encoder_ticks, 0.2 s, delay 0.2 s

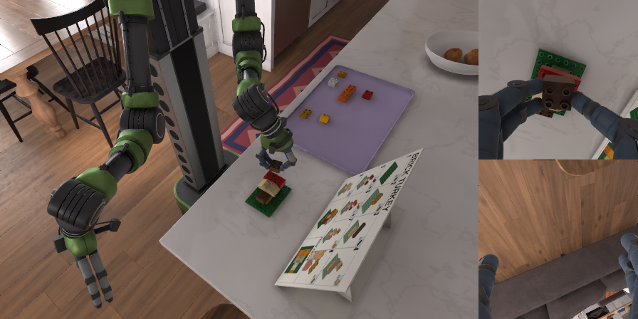R joints 55 29 88 -32 -115 -54, 387 -744 183, 27 -40 -88, 94 -6 32, 126, tips 0 -75 146, 12 74 147, -12 74 147. L joints -50 31 74 -36 -87 -120, 514 -199 124, 0 1 -100, 97 25 0, 25, tips 0 21 144, 12 -22 146, -12 -22 146. Torso joints 764. Base. Camera 827 -681 872, -43 45 -78, 78 63 -7
2669,2376,3055,1687,744,1437,126,0,-75,146,12,74,147,-12,74,147,1477,2406,2895,1643,1058,685,25,0,21,144,12,-22,146,-12,-22,146,764,0,0,2048

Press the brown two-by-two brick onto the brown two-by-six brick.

2669,2376,3057,1687,742,1437,126,0,-75,146,12,74,147,-12,74,147,1437,2506,2686,1673,1212,658,11,0,1,136,12,-3,139,-12,-3,139,764,0,0,2048
